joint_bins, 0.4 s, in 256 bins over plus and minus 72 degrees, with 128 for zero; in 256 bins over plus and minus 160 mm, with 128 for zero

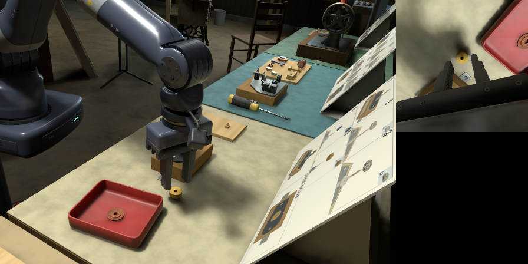R joints 23 50 61 0 69 -162, 582 -217 42, 1 0 -100, -65 -76 0, 35. Torso joints 437. Camera 702 -700 424, -16 86 -49, 97 23 9

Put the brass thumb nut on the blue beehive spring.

128 130 130 128 124 128 81 128
